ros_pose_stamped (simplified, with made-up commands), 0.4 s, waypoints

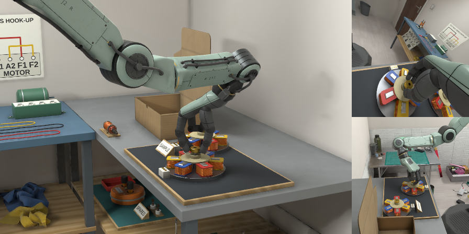R 643 11 86, 0 1 -100, -34 94 1, 26, tips 19 34 149, 31 79 150, 8 79 150, -13 49 79. Camera -393 -1033 550, 66 71 -25, 73 -68 0
pose: {position: {x: 0.6434, y: 0.0115, z: 0.0858}, orientation: {x: -0.174, y: 0.985, z: 0.003, w: 0.001}}
gripper: {position: 0.0258}
thumb: {thumb_x: 0.0193, thumb_y: 0.0336, thumb_z: 0.1486}
index: {index_x: 0.0309, index_y: 0.0786, index_z: 0.1495}
middle: {middle_x: 0.0083, middle_y: 0.0786, middle_z: 0.1496}
ring: {ring_x: -0.0134, ring_y: 0.0487, ring_z: 0.0794}

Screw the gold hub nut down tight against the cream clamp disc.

pose: {position: {x: 0.6428, y: 0.0115, z: 0.0858}, orientation: {x: -0.291, y: 0.957, z: 0.002, w: 0.000}}
gripper: {position: 0.0073}
thumb: {thumb_x: 0.0194, thumb_y: 0.0389, thumb_z: 0.1469}
index: {index_x: 0.0309, index_y: 0.0749, index_z: 0.1494}
middle: {middle_x: 0.0083, middle_y: 0.0755, middle_z: 0.1488}
ring: {ring_x: -0.0135, ring_y: 0.0487, ring_z: 0.0795}
